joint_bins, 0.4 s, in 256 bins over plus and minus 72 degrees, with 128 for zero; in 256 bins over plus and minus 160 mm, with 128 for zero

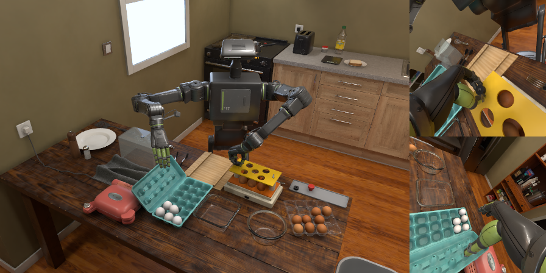R joints 79 69 -62 98 -98 71 -169, 524 -352 1055, 0 1 -100, 96 30 0, 96, tips 15 -12 123, 21 106 124, 4 106 125, -13 107 122, -28 104 102. L joints 111 14 -131 93 -21 52 79, 375 1 921, 0 -1 -100, 73 68 -1, 18, tips 18 -29 124, 23 -64 126, 6 -60 125, -10 -43 56, -22 -42 51. Torso joints 421. Base. Camera 1746 -165 1910, -86 0 -52, -1 100 1

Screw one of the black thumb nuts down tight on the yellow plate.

128 128 128 128 128 128 128 255 128 128 128 128 128 128 128 128 128 128 128 128 128 128 128 118 125 140 118 113 150 120 8 127 128 129 129 128 128 128 128 129 128 128 128 128 128 128 129 128 128 128
